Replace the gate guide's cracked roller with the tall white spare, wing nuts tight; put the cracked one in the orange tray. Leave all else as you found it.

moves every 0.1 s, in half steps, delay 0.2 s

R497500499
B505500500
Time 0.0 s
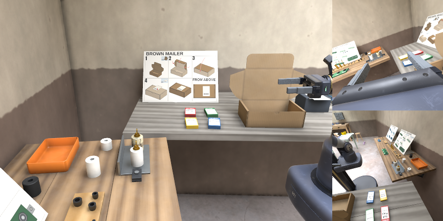C521 R603560463402507516516500599110e639481420

B518499500
B532497500
B539497500
B534498500
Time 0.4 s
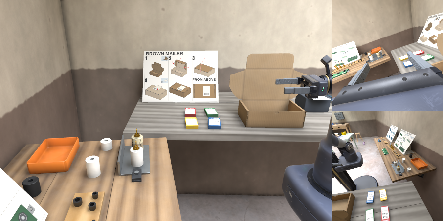C521 R593560463402507516516500599110e632481419

B520499500
R506498500
hold
hold
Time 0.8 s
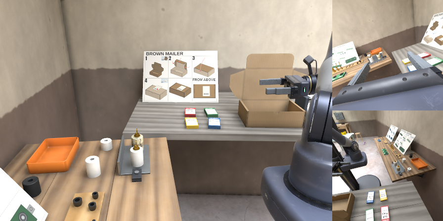C521 R585560462402508516516500599110e622481419

hold
hold
hold
R495500498501500497460
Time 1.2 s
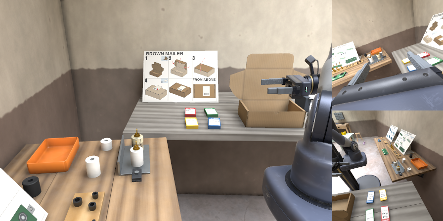C521 R586560462402507516516500599110e622481419

R479502495509500490460
R457506493517502483460
R433508491526502471460
R416510486533498462460
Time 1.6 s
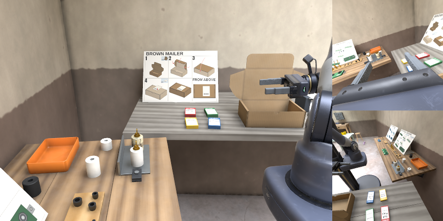C521 R582561462402513518517493598087e619478417

R405512484537496456460
R405514484536494455460
R402512483536490453463
R402512483534486453500
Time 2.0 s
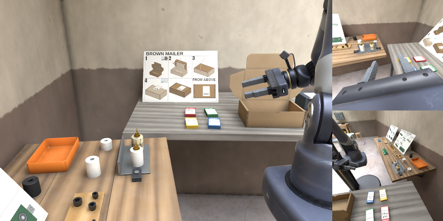C521 R562564459410537521507463593051e603469405

R403512480532480454500
R406512482530476455500
R406512482526472456500
R407514479525466457500
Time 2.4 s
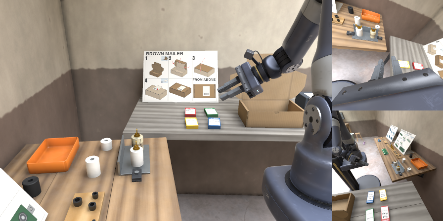C521 R542566455424561521477444580023e590464391

R409514480523462457500
R410514482521458458500
R412514481518454461500
R414514481516450462500
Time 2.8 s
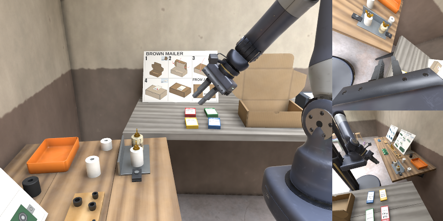C521 R519570451444582513435447554023e583463388

R418514479514448463500
R418514481515444465500
R419514483513442465500
R421514482509442467500
